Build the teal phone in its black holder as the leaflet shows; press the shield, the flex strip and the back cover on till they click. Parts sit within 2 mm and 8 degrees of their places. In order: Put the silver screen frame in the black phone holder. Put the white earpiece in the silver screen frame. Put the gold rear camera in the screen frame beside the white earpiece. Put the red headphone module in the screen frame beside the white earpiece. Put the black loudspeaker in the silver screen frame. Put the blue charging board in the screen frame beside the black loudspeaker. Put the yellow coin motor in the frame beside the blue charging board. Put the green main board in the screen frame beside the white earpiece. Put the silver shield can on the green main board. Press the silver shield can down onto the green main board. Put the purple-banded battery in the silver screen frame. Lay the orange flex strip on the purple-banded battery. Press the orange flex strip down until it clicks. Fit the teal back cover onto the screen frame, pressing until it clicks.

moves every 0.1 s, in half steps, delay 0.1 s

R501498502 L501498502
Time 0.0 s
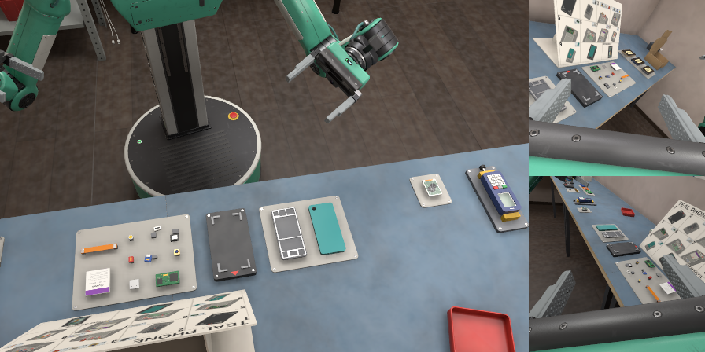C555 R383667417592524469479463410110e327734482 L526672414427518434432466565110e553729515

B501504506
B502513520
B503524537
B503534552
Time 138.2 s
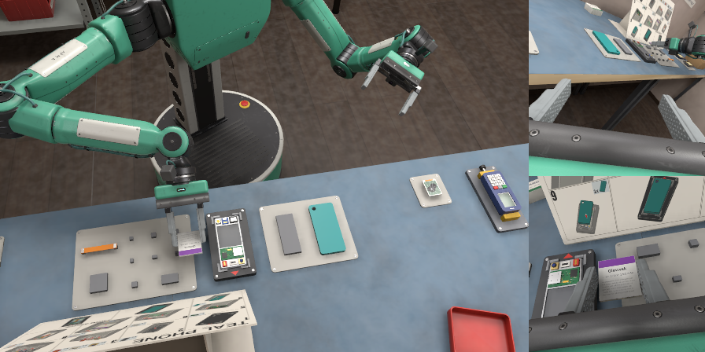C555 R467724356515555418402500482049e368684415 L581712453447518417417466545110e580769556

R581504534
R556512524
R530516513
R513514506
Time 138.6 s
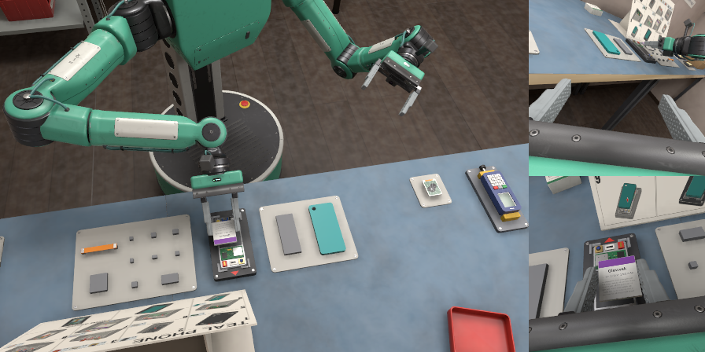C555 R484726363515556418402499482049e384681408 L581712453447518417417466545110e580769556

R504510505
R501508502
hold
hold
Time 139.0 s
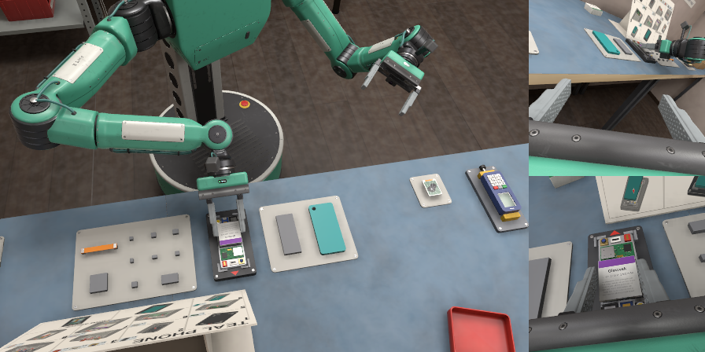C555 R486729364515556418402500482049e386682407 L581712453447518417417466545110e580769556

R499498503
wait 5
R498498501
hold
hold
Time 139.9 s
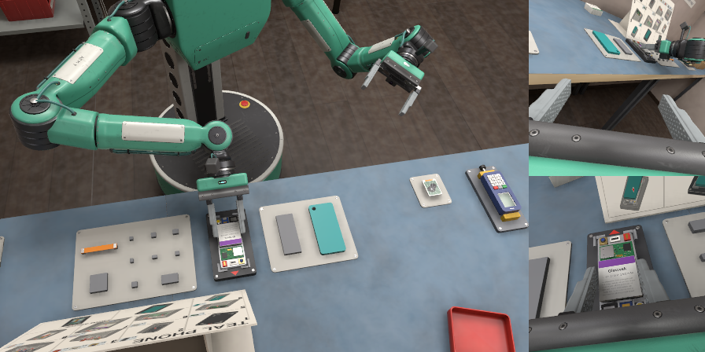C555 R485729364515556418402500482049e386682407 L581712453447518417417466545110e580769556

R499498503
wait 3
R499500503
R499502503
R499502503
R501504502
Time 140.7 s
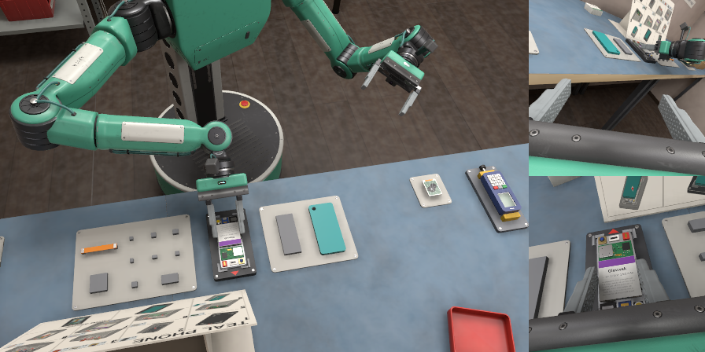C555 R485730364515556418402500481049e385683407 L581712453447518417417466545110e580769556

R501504502
hold
R499500503
hold
hold
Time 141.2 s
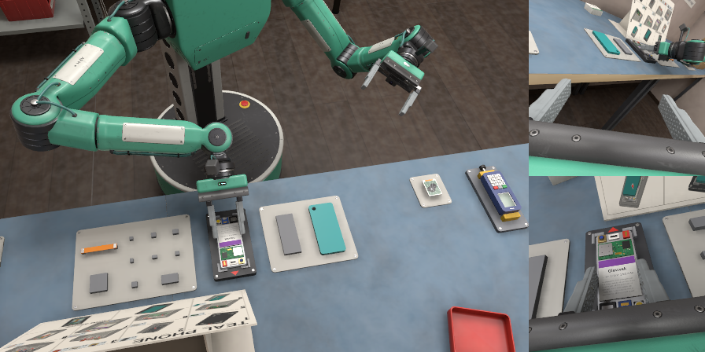C555 R485731364515555418402500481049e386683407 L581712453447518417417466545110e580769556

hold
R498500501500500500510
R498500501500500500507
hold
R501496502
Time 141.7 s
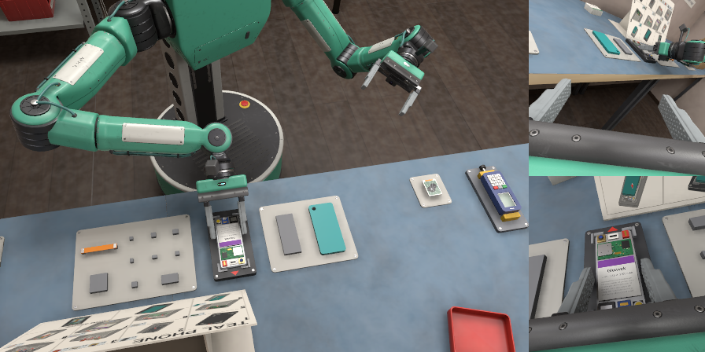C555 R485731364515555418402500481058e385683407 L581712453447518417417466545110e580769556

hold
hold
hold
R496486501500494500500
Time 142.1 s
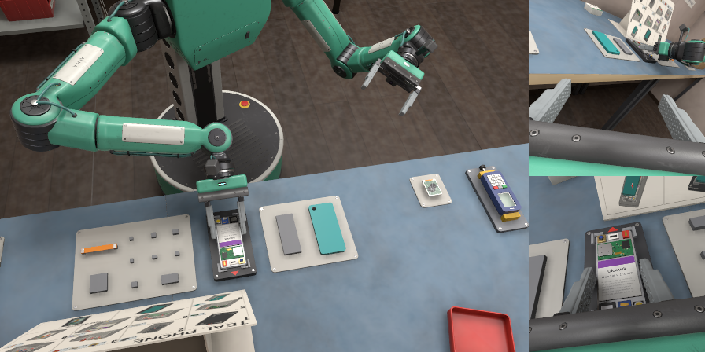C555 R485731364515555418402500481056e386683407 L581712453447518417417466545110e580769556

R492476501500488500494
R473470501500478500500e440492524
R455472498500468500494
R437480495500462500500
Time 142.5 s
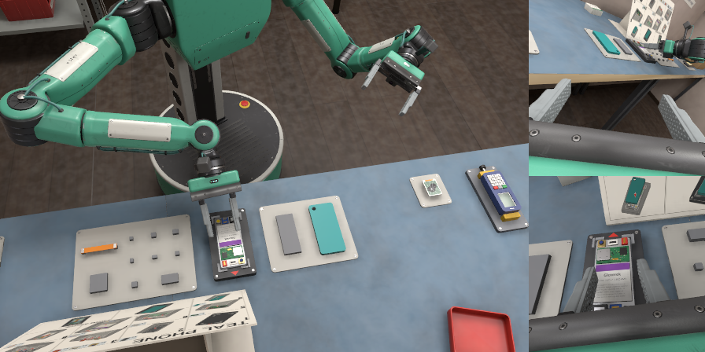C555 R482727364525556421405500470044e379682410 L581712453447518417417466545110e580769556

R430492493501460502494
R430498493501460502500
R431500495500460500494
R431500495500460500500
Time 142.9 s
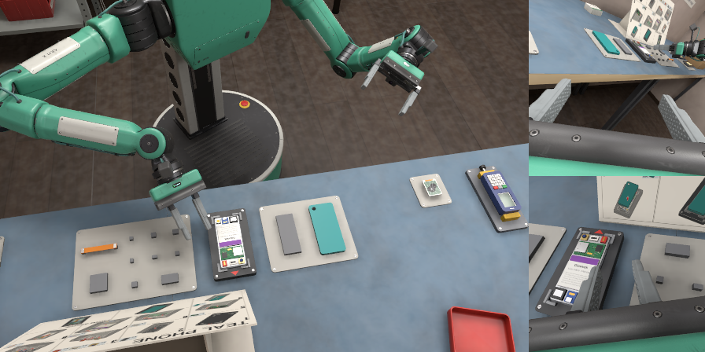C555 R468725362547556431417500444032e356687423 L581712453447518417417466545110e580769556

R429500496501462502494
R431498495501460502500
R431498495500460500500
R432498497500460500500
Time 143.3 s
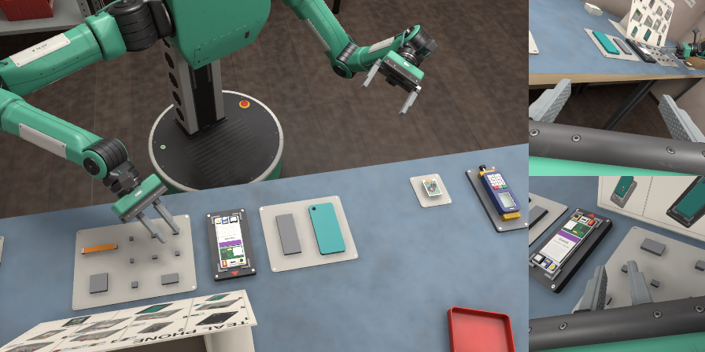C555 R453725360564556448436500423026e340693438 L581712453447518417417466545110e580769556

R432498499501460502500
R432498499500460500500
R432496499500458500497
R432496499500458500497
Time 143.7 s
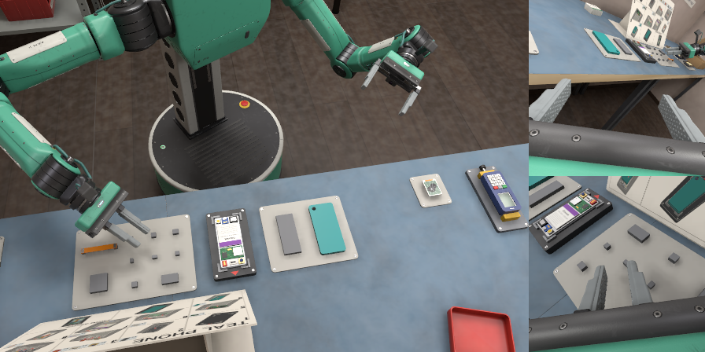C555 R437725359576556467460501408026e334696446 L581712453447518417417466545110e580769556

R434496499500460500500
R434498499500460500500
R435498500500460500500
R445502499500460500500
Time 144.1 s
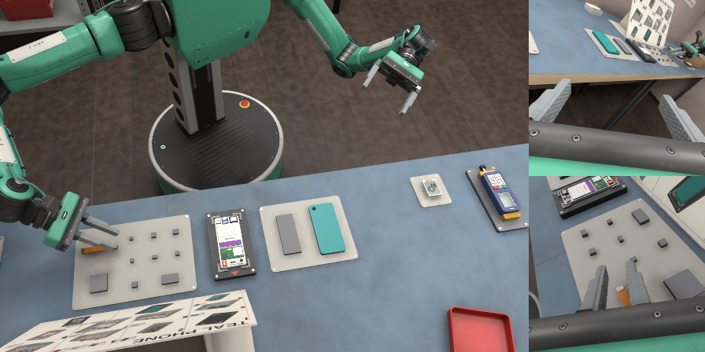C555 R423725358583556491489501401023e334696446 L581712453447518417417466545110e580769556

R458506501500462500500
R475508502498468501500
R486508502498478501500
R494504502501488502500
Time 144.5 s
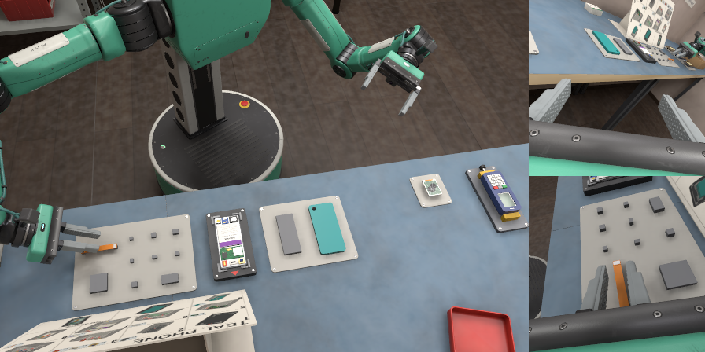C555 R415727358582555512514500401023e339693440 L581712452447518417417466545110e580769556

hold
hold
R501498504
hold
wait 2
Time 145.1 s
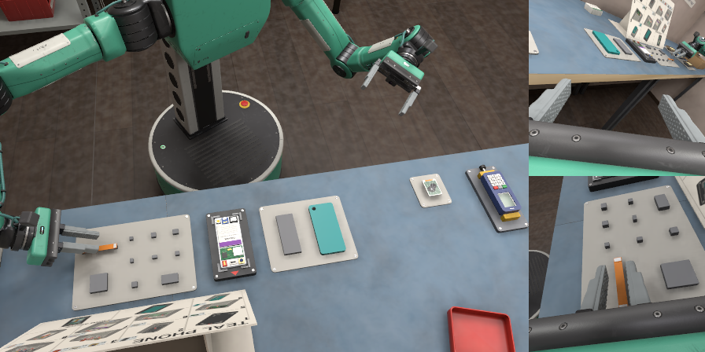C555 R414728358582556515517501401023e340693438 L581712453447518417417466545110e580769556

hold
hold
R501498504
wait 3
R501506502
R500516500
R500518500
R501514502498498501495
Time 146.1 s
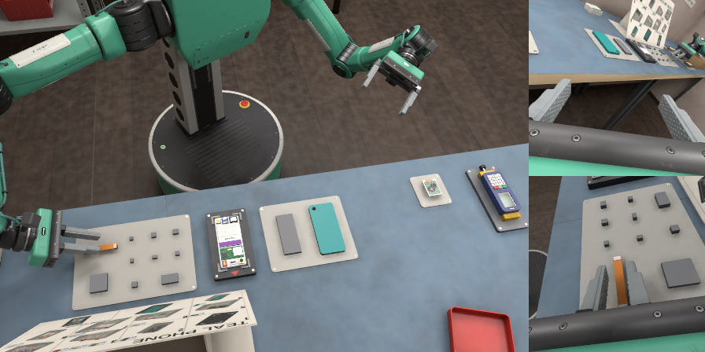C555 R414730358582556515517501401023e340693437 L581712453447518417417466545110e580769556

R501508504
R501502504500500500500
hold
R501498502
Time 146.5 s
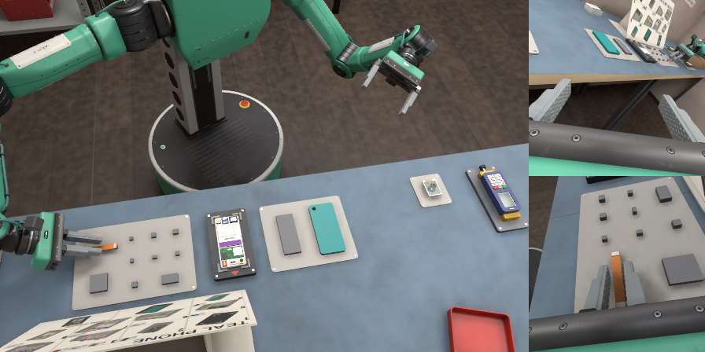C555 R415732358581556515518501402018e341693437 L581712453447518417417466545110e580769556

R501498502500500500494
hold
R501496502500500500496
hold
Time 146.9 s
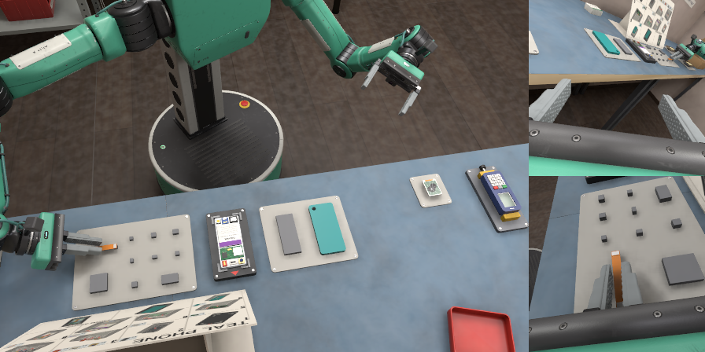C555 R415732357581556515518501402012e341693437 L581712453447518417417466545110e580769556

hold
R499498504
R499500504
hold
hold
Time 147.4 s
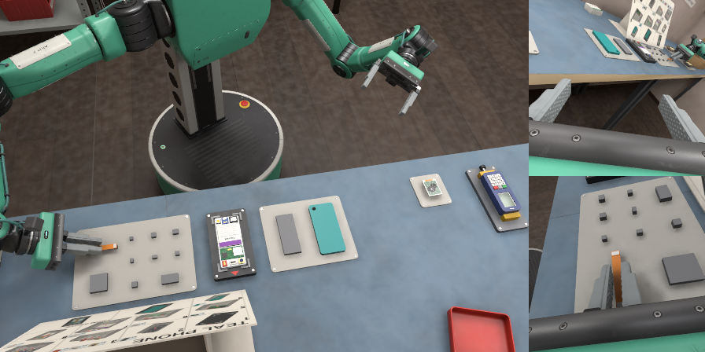C555 R414732358582556515518501402011e341693437 L581712453447518417417466545110e580769556

R503488501500504500500
R507476502500512500500
R520462504498524501500
R536458507498534501500
R554470505500538500500
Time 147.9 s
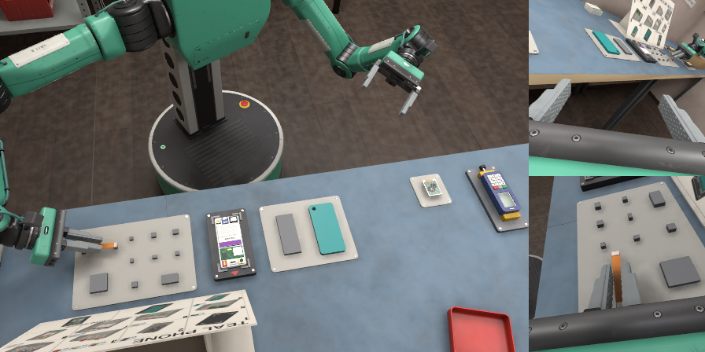C555 R416728358582556508509501400011e338694440 L581712452447518417417466545110e580769556

R565486506500538500500
R571496506500540500500
R570496508500540500500
R570496508500540500500
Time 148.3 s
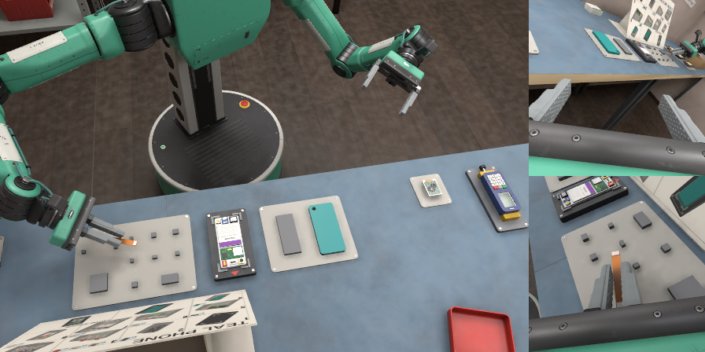C555 R430725358581557484480501402011e335695445 L581712452447518417417466545110e580769556

R570496508500540500500
R572496508499540498500
R570498507500540500500
R570496507500540500500
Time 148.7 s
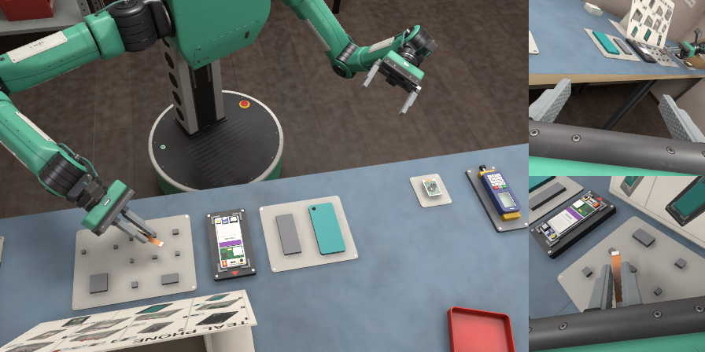C555 R445725360573557462453501412011e336694443 L581712453447518417417466545110e580769556

R570496507500540500500
R571496506497540499500
R571496506497540499500e563480435
R570494507499542498500e574474431
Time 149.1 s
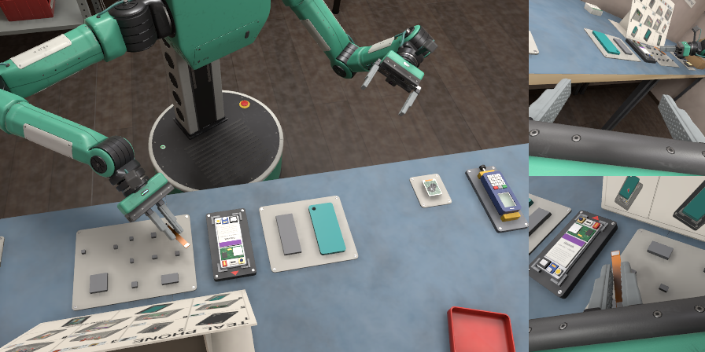C555 R460725361559557443431501428011e344692433 L581712453447518417417466545110e580769556

R570494508499542498500e587476427
R570496508500540500500
R568498509500540500500
R556504509499540498500
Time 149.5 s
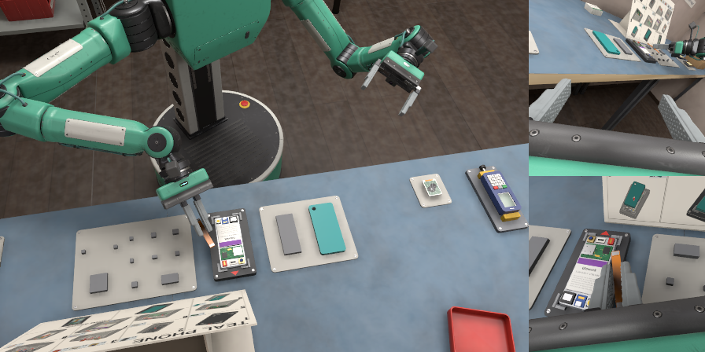C555 R475725363540557429413500451011e362687419 L581712452447518417417466545110e580769556

R540510508499538498500
R523512505500532500500
R509512503500522500500
R501510502500512500500
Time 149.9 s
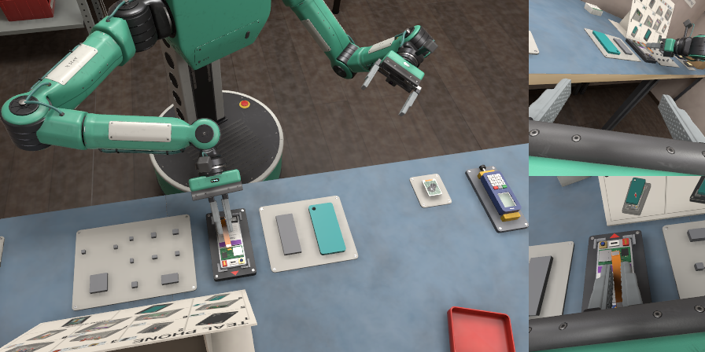C555 R484727364520557420403500476011e381686409 L581712453447518417417466545110e580769556

R498506501
hold
hold
hold
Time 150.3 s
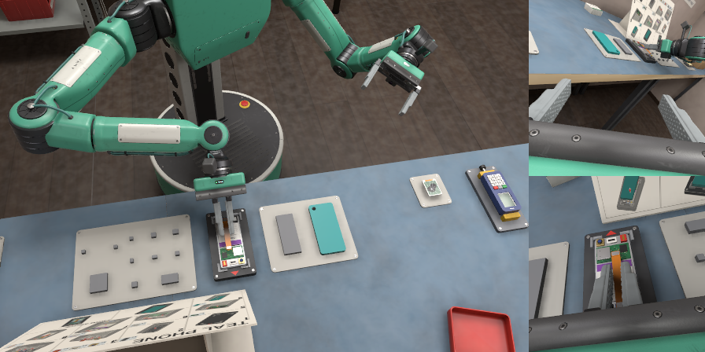C555 R484729364515557419402500481011e384686408 L581712453447518417417466545110e580769556

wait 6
R498500501
R500502500
R501504502
hold
R499502503
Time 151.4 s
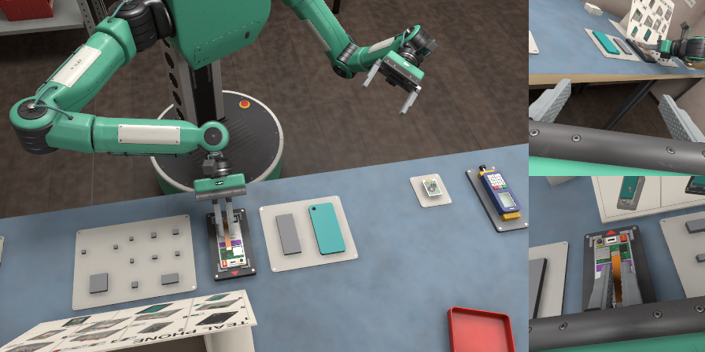C555 R484729363515557419402500481011e384687408 L581712453447518417417466545110e580769556

R499502503
hold
hold
hold
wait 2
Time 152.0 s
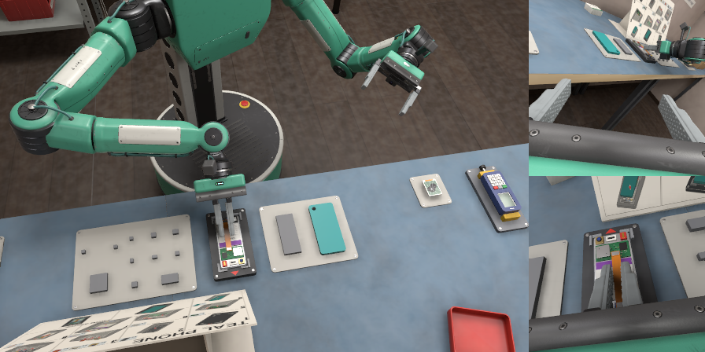C555 R484730363516557419402500481011e384687408 L581712453447518417417466545110e580769556

R499500503500500500510
R499500503500500500507
hold
hold
R500496500
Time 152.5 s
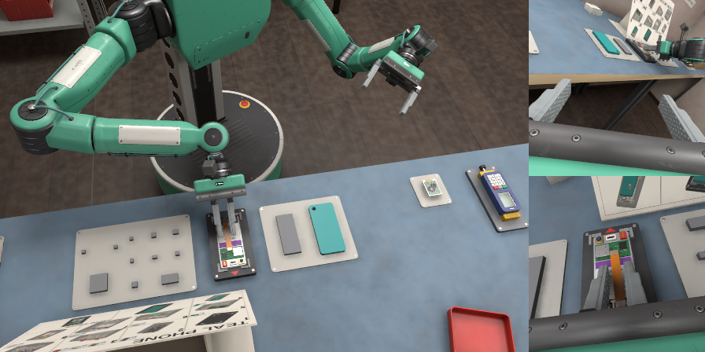C555 R484730364516557419402500481018e384687408 L581712453447518417417466545110e580769556

hold
hold
hold
R499492503
R499486503500500500494
